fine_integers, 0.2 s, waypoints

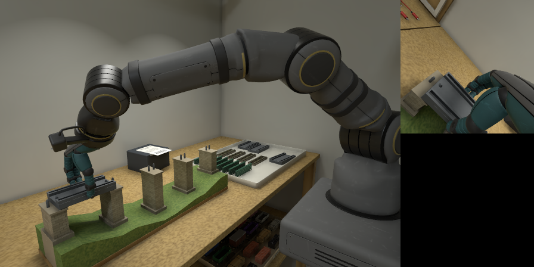R 469 440 976, 3 -2 -100, 100 1 3, 50, tips 13 7 105, 18 69 105, 4 70 105. Base. Camera 6 622 1181, 64 -74 -23, -76 -65 -1
46907,43985,97595,21894,22097,88,5009,1336,669,10470,1787,6920,10522,429,6957,10546,0,0,0

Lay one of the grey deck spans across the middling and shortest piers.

46885,43988,97476,21894,22097,102,4041,1335,1014,10469,1779,6725,10521,429,6859,10543,-18,9,0
